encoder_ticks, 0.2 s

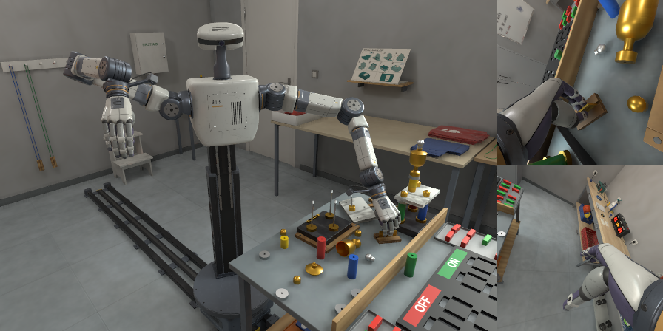R joints -8 119 22 112 100 -59 36, 502 -359 489, 0 0 -100, 100 0 0, 96, tips 15 -12 123, 21 106 124, 4 106 125, -13 107 122, -28 104 102. L joints 61 70 -102 80 37 -17 40, 535 522 36, 5 25 -97, -98 19 0, 2, tips 15 -35 125, 24 -53 126, 7 -53 126, -10 -40 66, -21 -39 60. Torso joints 807. Base. Camera 1416 -252 775, -89 23 -38, 26 96 -3
1958,3399,2298,3327,3190,1381,2456,96,15,-12,123,21,106,124,4,106,125,-13,107,122,-28,104,102,2740,2845,883,2955,2471,1853,2501,2,15,-35,125,24,-53,126,7,-53,126,-10,-40,66,-21,-39,60,807,0,0,2048

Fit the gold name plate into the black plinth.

1960,3397,2297,3329,3189,1380,2456,96,15,-12,123,21,106,124,4,106,125,-13,107,122,-28,104,102,2778,2875,877,3002,2507,1820,2468,0,16,-47,121,23,-50,124,6,-48,123,-10,-40,64,-21,-39,57,808,0,0,2048
